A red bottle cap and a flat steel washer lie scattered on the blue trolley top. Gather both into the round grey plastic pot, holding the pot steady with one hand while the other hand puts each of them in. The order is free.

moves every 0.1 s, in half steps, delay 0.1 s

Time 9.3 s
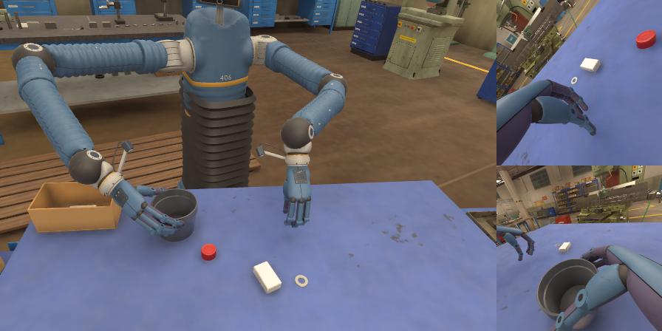C535 R460649405575558532539500408116t515462632i523604643m506601643r490598638e337588504 L540655410500600503486497599030t515481644i523436642m506436642r490435637e592608544

L507492446464496495500e484510492
L509490447464498495500e484514492
L507492449464498495500
L507494449464496495500
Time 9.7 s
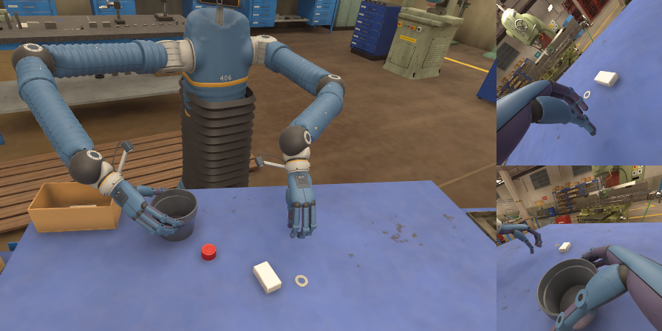C535 R460649405575558532539500408116t515462632i523604643m506601643r490598638e337588504 L542653396504598478484522596030t515481644i523436642m506436642r490435637e590609543

L505494449462496494500
L506494448463496492500
L510494445465496493500
L509498442464496495500
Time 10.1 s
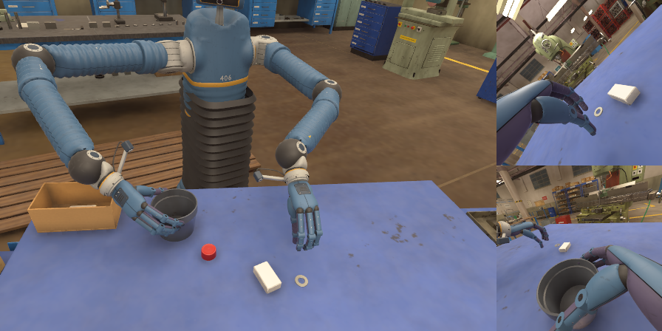C535 R460649405575558532539500408116t515462632i523604643m506601643r490598638e337588504 L544652383510589455483546587030t515481644i523436642m506436642r490435637e587614542

L510502441464496495500e434544477
Rt500513506m500489499r500499500 L506512443471498494500e422540474
L506520450480498495500e415534475
L505528468e423530480
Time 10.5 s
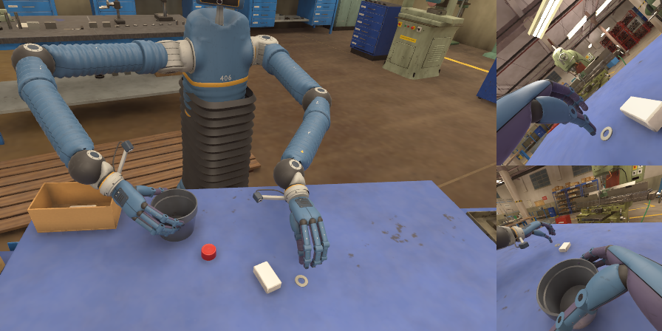C535 R460649405575558532539500408116t515461632i523604643m506601643r490598638e337588504 L546653369514576436484565574030t515481644i523436642m506436642r490435637e577621538

L504530486496500500500e444526488
L504526498e460522492
L502524504e469520493
L500512504
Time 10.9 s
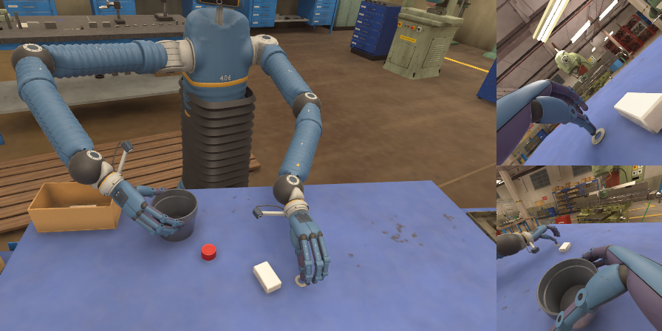C535 R460649405575558532539500408116t516462632i523605642m506602642r490598638e337588504 L546659364515573433484569571030t515481644i523436642m506436642r490435637e569626536

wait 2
Lt500506500
hold
Rt499512506 L502502501t501507500
L502486501504502500500t501508500
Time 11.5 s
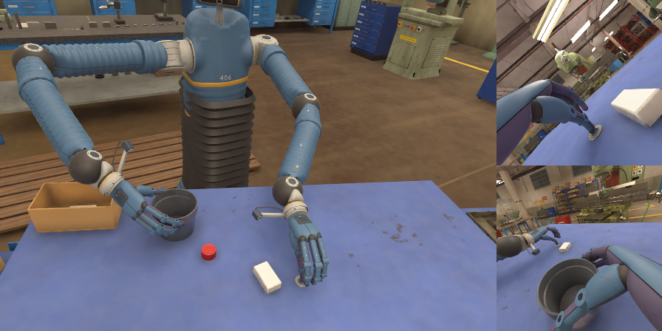C535 R460649405575558532539500408116t515462632i523605642m506602642r490598638e337588504 L546660364515573433484569571026t514477645i523436642m506436642r490435637e568626536

L502470501512504503500t501509500
L502456508521506503500t500507499
L501450517527508505500t500499500
L501456522527510505500t500496500
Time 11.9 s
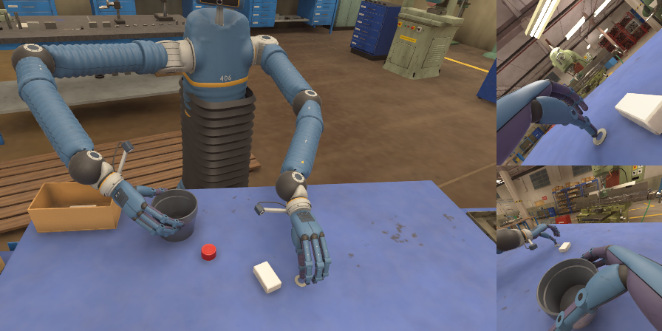C535 R460649405575558532539500408116t516462632i523605642m506602642r490598638e337588504 L546657365512579439485562577034t515486644i523436642m506436642r490435637e569621535

L499466521523508504500
L500478516514506504500
L499490509
hold
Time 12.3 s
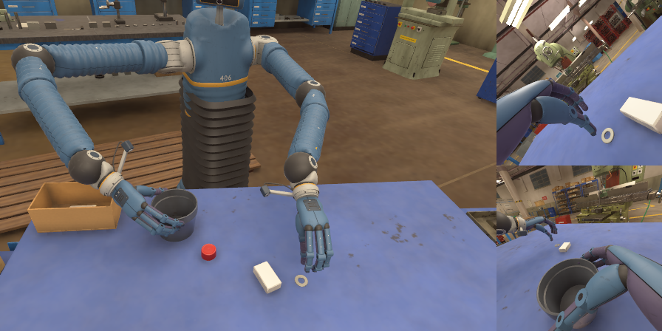C535 R460649405575558532539500408116t515462633i523605642m506602642r490598638e337588504 L546650368507587452488548587031t515482644i523436642m506436642r490435637e570612535

hold
hold
Lt505497500i500495501m500499500
Lt535482497i502473502m500483506r499494502
Lt558454482i503435492m500449507r498469506
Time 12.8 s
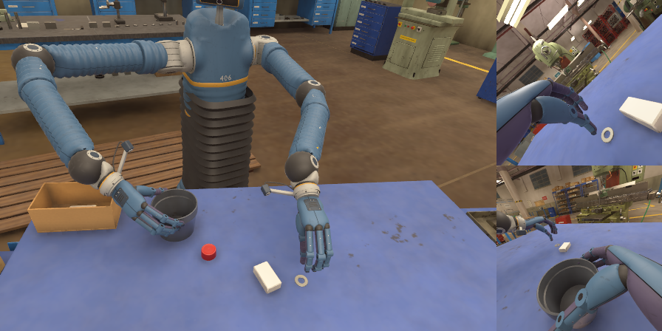C535 R460649405575558532539500408116t515463633i523605642m506602642r490598638e337588504 L546651368506588452488548587031t520480645i523432643m506435642r490435637e570612535

Lt553432461i503419473m499423494r496442500
Lt517425448i501440470m498422475r494425482
Lt490446458m498453477r495444476
Lt483472479i500490490m499480485r497471482
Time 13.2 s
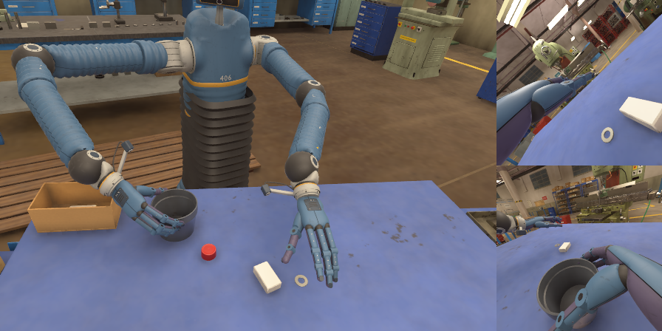C535 R460649405575558532539500408116t515463633i523605642m506602642r490598638e337588504 L546650368506588452488548587038t579398596i527346618m505345632r484361631e570612535

Li500499499m500496496
Lt499500500i498520513m500511507r500503502
Lt503504503i497553518m500541516r502526513
Rt498510505i500487501r500498500 Lt503504503i496564507m501565508r504555512
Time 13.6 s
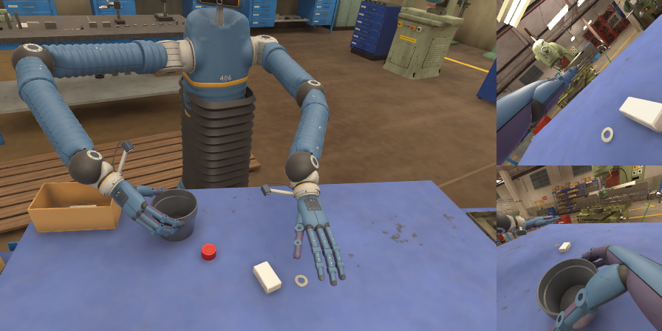C535 R460649405575558532539500408116t515463633i523605642m506602642r490598638e337588504 L546651368506588452488548587018t566383585i525356624m504344631r483348622e570612535

Lt506506503i498551493m501561494r504563498
Lt504504503i499524492m500534491r502546488
Li500509495m500512495r501521490
Lm500505497
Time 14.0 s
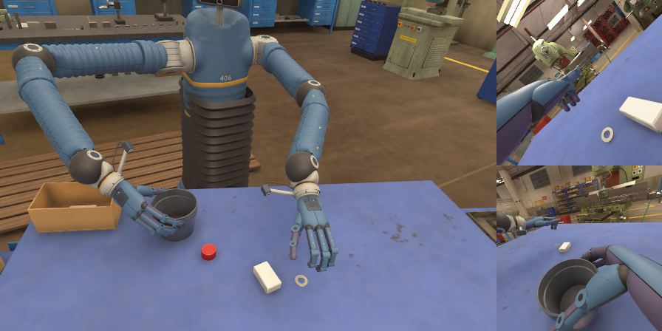C535 R460649405575558532539500408116t515462632i523604642m506601642r490598638e337588504 L546651368506588452488548587000t572389589i522418622m505413631r487419623e570612535

hold
L499504506499500502500
L497518505499502506500e478514494
L493538503498504511500e477526496
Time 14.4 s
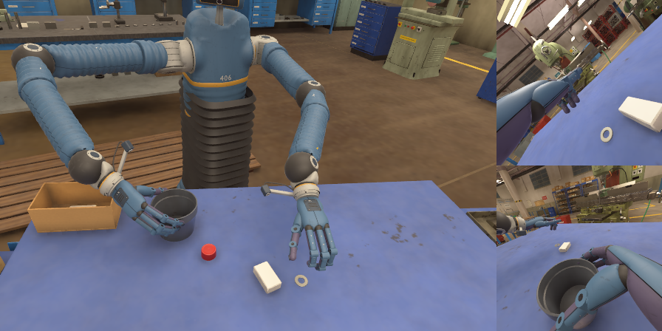C535 R460649405575558532539500408116t515462632i523604642m506601642r490598638e337588504 L545652368505588452488548587000t573389590i523420621m505417628r487422622e570613535

Rt500512506i499489501m500489500 L492550502495506516500e479540497
L491560504496506519500
L497552505495506516500
L496548507497504512500
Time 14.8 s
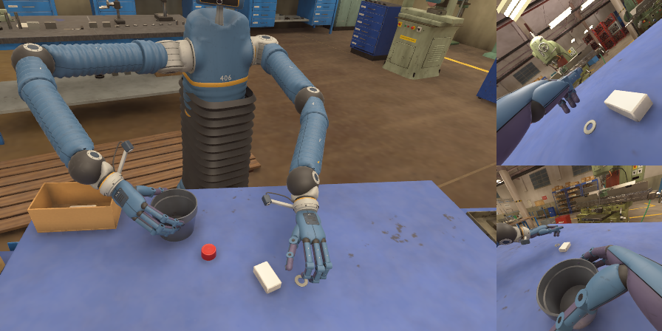C535 R460649405575558532539500408116t515462632i523604642m506601642r490597638e337588504 L543663368494587450486549586000t573389590i523420621m505417628r487422622e570619535

L499540506498502508500
L497530505
L500520507
L498510511
